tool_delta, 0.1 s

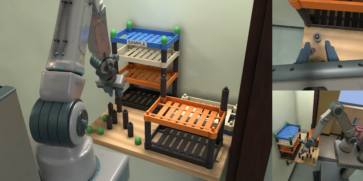R -103 608 1101, 15 87 47, 96 0 -29, 35. Base. Camera 1473, -1 47 88, 100 3 0

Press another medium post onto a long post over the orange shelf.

R502500525 B500500500
